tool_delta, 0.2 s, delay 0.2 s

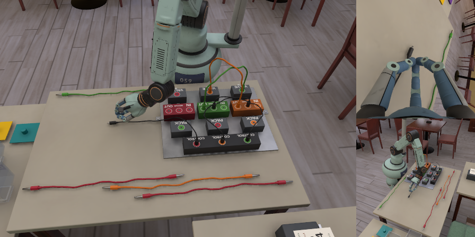R -231 819 717, -71 69 14, -11 -31 95, 0, tips 0 -7 147, 6 4 147, -7 4 147. Base. Camera 884, 1 76 65, 100 -1 0

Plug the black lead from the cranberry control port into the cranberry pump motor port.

R500500500500500500518t500489499i508505499m491504499
